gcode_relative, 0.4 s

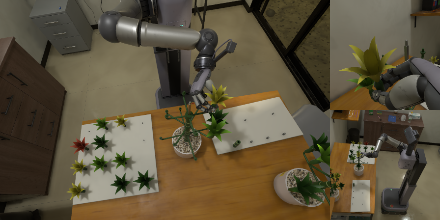R 604 30 366, 74 39 -55, 47 -88 -1, 4, tips 13 30 104, 20 44 105, 4 49 105, -8 36 47. Base. Camera 826 -106 807, -48 -1 -88, 13 99 -9

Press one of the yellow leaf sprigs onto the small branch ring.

G91 G1 X0.5 Y0.7 Z-0.3 A0.0 B0.0 C0.0 S0.0
